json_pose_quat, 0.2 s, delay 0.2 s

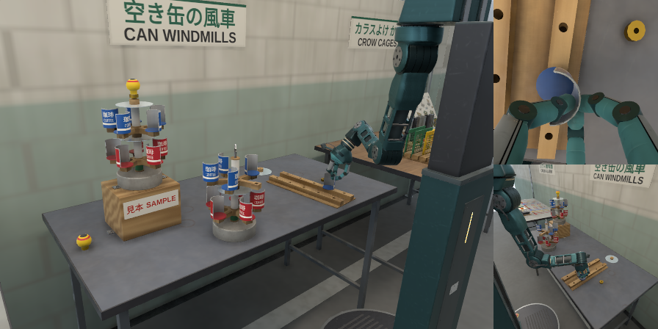R 446 -135 77, 25 -5 -97, -20 -98 0, 0, tips 0 -9 152, 7 4 151, -6 4 152. Base. Camera -562 1093 643, 77 -56 -32, -58 -81 2
{"arm": {"position": [0.446, -0.135, 0.077], "rotation": [0.013, 0.987, -0.099, 0.129], "gripper": 0.000, "thumb": [0.000, -0.009, 0.152], "index": [0.007, 0.004, 0.151], "middle": [-0.006, 0.004, 0.152]}, "base": [0.000, 0.000, 0.000]}

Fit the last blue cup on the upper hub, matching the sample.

{"arm": {"position": [0.445, -0.124, 0.119], "rotation": [0.015, 0.987, -0.107, 0.122], "thumb": [0.000, 0.002, 0.146], "index": [-0.002, -0.002, 0.145], "middle": [0.005, -0.004, 0.144]}}
